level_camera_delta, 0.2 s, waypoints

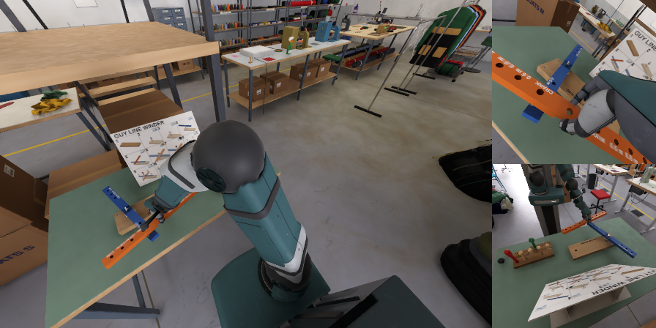R -354 630 296, -11 98 -13, -78 0 62, 17, tips 15 24 124, 15 69 125, 6 45 63. Base. Head -25 47. Camera 753, 0 73 69, 100 0 0

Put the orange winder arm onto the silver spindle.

R452494517500499500485t501510498i501491498m500500500 E501500
